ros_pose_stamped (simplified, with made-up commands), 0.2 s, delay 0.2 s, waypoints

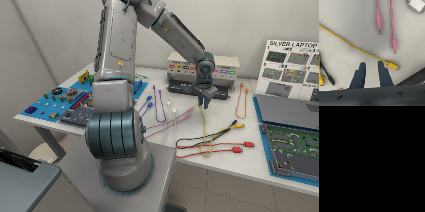R 473 -194 61, 13 -11 -99, 64 77 0, 24. Base. Camera -144 -176 550, 73 24 -64, 29 -96 -3
pose: {position: {x: 0.4728, y: -0.1945, z: 0.0611}, orientation: {x: 0.341, y: 0.936, z: -0.030, w: 0.080}}
gripper: {position: 0.0239}
base: {forward: 0.0000, left: 0.0000, turn_left: 0.000}

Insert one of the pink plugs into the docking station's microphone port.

pose: {position: {x: 0.4901, y: -0.1353, z: 0.0486}, orientation: {x: 0.338, y: 0.938, z: -0.026, w: 0.069}}
base: {forward: 0.0003, left: 0.0000, turn_left: 0.000}
